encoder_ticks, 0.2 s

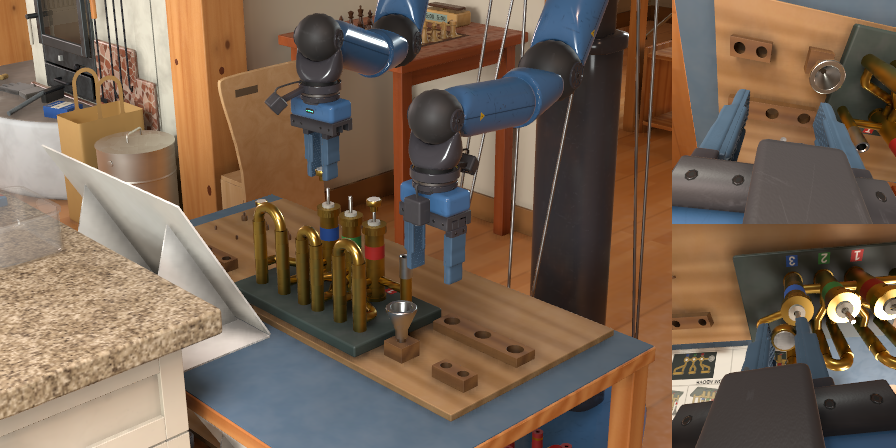R joints -24 27 83 -1 -110 -163, 545 -14 226, 0 -1 -100, -10 99 -1, 23. L joints 10 31 67 0 -97 -10, 611 309 173, 0 0 -100, 0 -100 0, 64. Torso joints 750. Base. Camera 1668 1336 829, -60 -71 -37, -75 66 -3
1778,2353,2992,2042,795,199,23,2162,2400,2807,2050,941,1933,64,750,0,0,2048

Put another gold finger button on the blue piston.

1766,2369,2968,2048,805,157,1,2161,2399,2808,2050,940,1933,64,750,0,0,2048
